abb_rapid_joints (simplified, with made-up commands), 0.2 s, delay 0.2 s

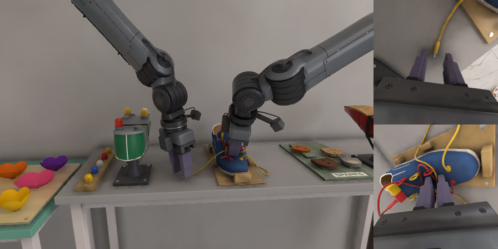R joints 27 16 -99 81 21 -65 2, 350 6 72, 54 0 -84, -82 20 -53, 12. L joints 51 31 -119 84 -27 -27 -101, 322 154 26, 9 -13 -99, -82 -58 0, 34. Torso joints 655. Base. Camera -310 172 311, 97 -5 -24, -6 -100 -2
T_ROB_R: MoveAbsJ [26.7,15.6,-99.4,81.5,21.1,-65.4,1.6], v10, fine, tool0;
T_ROB_R: g_MoveTo 12.5;
T_ROB_L: MoveAbsJ [51.2,30.6,-118.8,84.2,-26.8,-26.8,-100.7], v10, fine, tool0;
T_ROB_L: g_MoveTo 33.7;
Set_torso [654.5];
Set_base [0.0,0.0,0.0];

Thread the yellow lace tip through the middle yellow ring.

T_ROB_R: MoveAbsJ [26.8,15.5,-99.5,81.2,21.1,-65.4,1.6], v10, fine, tool0;
T_ROB_L: MoveAbsJ [51.5,27.6,-118.0,81.4,-31.3,-26.2,-99.2], v60, fine, tool0;
T_ROB_L: g_MoveTo 15.7;
